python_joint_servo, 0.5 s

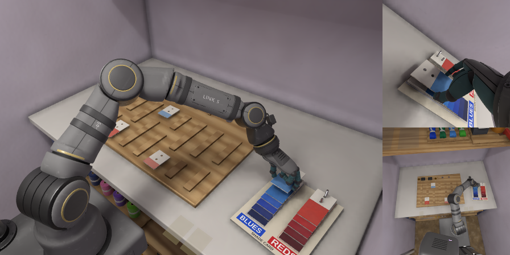R joints -15 54 -55 87 10 39 76, 513 -283 58, 14 -2 -99, -14 -99 0, 33, tips 12 9 104, 12 70 105, 6 38 52. Torso joints 514. Base. Camera -24 -442 651, 58 53 -62, 65 -76 -4
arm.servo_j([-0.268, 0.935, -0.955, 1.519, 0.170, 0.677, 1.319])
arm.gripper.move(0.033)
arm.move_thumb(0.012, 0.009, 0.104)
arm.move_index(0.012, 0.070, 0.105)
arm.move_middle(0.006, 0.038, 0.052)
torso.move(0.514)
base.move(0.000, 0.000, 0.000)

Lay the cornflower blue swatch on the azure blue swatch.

arm.servo_j([-0.262, 0.944, -0.949, 1.519, 0.173, 0.667, 1.319])
arm.gripper.move(0.018)
arm.move_thumb(0.013, 0.025, 0.103)
arm.move_index(0.014, 0.055, 0.104)
